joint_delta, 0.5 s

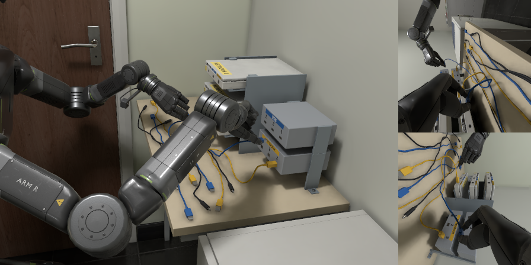R joints 76 36 -42 84 74 -58 -70, 703 -171 157, 76 0 -66, 7 99 8, 3, tips 12 33 126, 15 58 127, 6 45 63, -10 43 56, -22 42 51. L joints 52 33 -30 110 55 -61 -60, 605 119 85, 78 -2 -63, -4 100 -7, 3, tips 12 -34 125, 16 -58 127, 6 -45 63, -10 -43 56, -22 -42 51. Torso joints 164. Base. Camera 330 -893 576, 27 85 -46, 96 -28 4

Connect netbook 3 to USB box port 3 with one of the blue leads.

R538448511359585475344497t503512497i502487496m500499501r500500500l500500500 L546472481402572520403497t503489497i502511497m500500500r500499499l500500500 B500500500
